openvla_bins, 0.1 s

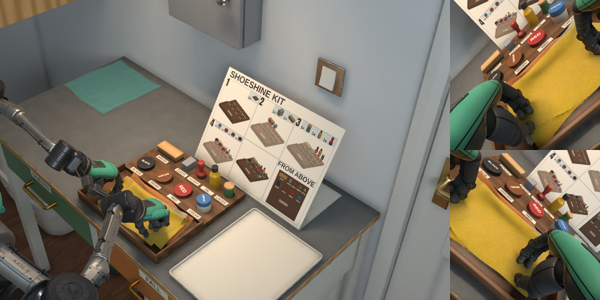R -198 211 1519, -1 76 65, 57 -53 62, 14, tips 15 33 124, 24 61 125, 6 62 125, -10 40 66, -21 39 59. L -324 129 1612, -1 76 65, -79 39 -47, 8, tips 16 -36 124, 24 -60 125, 6 -58 125, -10 -41 64, -21 -40 58. Base. Camera 1172, 1 -76 -65

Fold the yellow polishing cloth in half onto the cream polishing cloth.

128 128 128 128 128 128 37 128 128 128 128 128 128 129 128 129 128 128 128 128 128 128 127 128 128 128 128 128 23 128 128 128 128 128 128 128 128 128 128 128 128 128 129 129 128 128 128
